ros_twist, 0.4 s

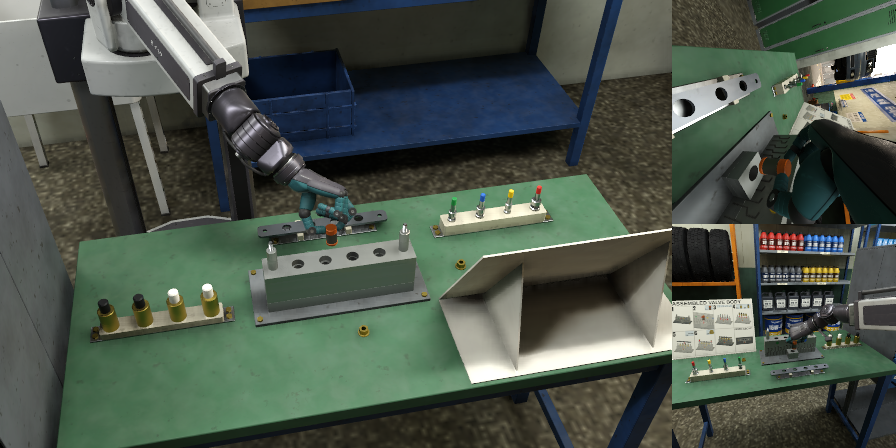R 578 313 96, 59 2 -80, -4 100 0, 1, tips 17 31 104, 18 63 105, 7 33 70, -8 28 65, -16 31 57. Base. Camera 1531 130 1014, -72 14 -68, 21 98 -1

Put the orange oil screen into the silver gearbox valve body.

twist: {linear: {x: 0.032, y: 0.002, z: -0.010}, angular: {x: -0.06, y: 0.04, z: 0.00}}
gripper: {position: 0.000}
thumb: {thumb_x: 0.000, thumb_y: 0.000, thumb_z: 0.000}
index: {index_x: 0.000, index_y: 0.000, index_z: 0.000}
middle: {middle_x: 0.000, middle_y: 0.000, middle_z: 0.000}
ring: {ring_x: 0.000, ring_y: 0.000, ring_z: 0.000}
little: {little_x: 0.000, little_y: 0.000, little_z: 0.000}
cmd_vel: {linear: {x: 0.000, y: 0.000}, angular: {z: 0.000}}
